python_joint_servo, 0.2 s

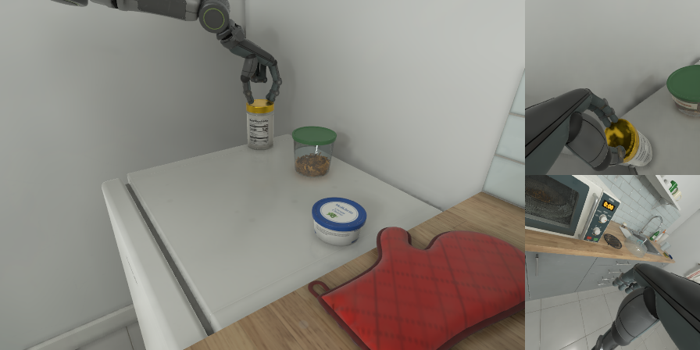R joints 28 47 96 43 -84 12, 687 -495 243, 0 0 -100, 100 0 0, 114, tips 18 -13 147, 25 124 148, 5 125 149, -15 125 145, -33 123 122. L joints -8 75 73 58 -45 34, 455 878 147, 1 0 -100, -73 -68 -1, 46, tips 17 -24 148, 28 -88 149, 7 -88 149, -11 -48 78, -26 -47 71. Torso joints 883. Camera 661 -27 391, -19 86 -47, 98 22 -1
right.servo_j([0.482, 0.813, 1.677, 0.746, -1.468, 0.213])
right.gripper.move(0.114)
right.move_thumb(0.018, -0.013, 0.147)
right.move_index(0.025, 0.124, 0.148)
right.move_middle(0.005, 0.125, 0.149)
right.move_ring(-0.015, 0.125, 0.145)
right.move_little(-0.033, 0.123, 0.122)
left.servo_j([-0.148, 1.308, 1.282, 1.004, -0.781, 0.599])
left.gripper.move(0.046)
left.move_thumb(0.017, -0.024, 0.148)
left.move_index(0.028, -0.088, 0.149)
left.move_middle(0.007, -0.088, 0.149)
left.move_ring(-0.011, -0.048, 0.078)
left.move_little(-0.026, -0.047, 0.071)
torso.move(0.883)

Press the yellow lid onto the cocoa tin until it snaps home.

right.servo_j([0.486, 0.810, 1.675, 0.742, -1.472, 0.212])
left.servo_j([-0.129, 1.276, 1.254, 0.986, -0.778, 0.576])
left.move_thumb(0.018, -0.024, 0.148)
left.move_little(-0.025, -0.047, 0.071)
